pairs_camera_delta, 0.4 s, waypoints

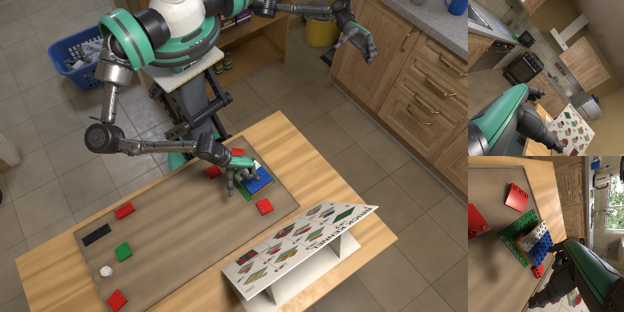R 35 97 1139, 24 89 40, 78 -42 47, 72, tips 15 -12 123, 15 105 124, 6 44 74, -10 40 66, -22 39 60. L 403 -352 1144, -43 80 -42, -90 -37 23, 96, tips 15 12 123, 21 -106 124, 4 -106 125, -13 -107 122, -28 -104 102. Base. Camera 2014, -4 -50 -86

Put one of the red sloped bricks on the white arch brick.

R: position x=-6 y=-32 z=-16 rotation rx=+7.0 ry=+1.1 rz=+7.8 grip=-21 thumb thumb_x=+0 thumb_y=+15 thumb_z=+1 index index_x=+0 index_y=-17 index_z=+1 middle middle_x=+0 middle_y=+0 middle_z=+0 ring ring_x=+0 ring_y=+0 ring_z=+0 little little_x=+0 little_y=+0 little_z=+0 | L: position x=+0 y=+0 z=+1 | base forward=+0 left=+0 turn_left=+0.0
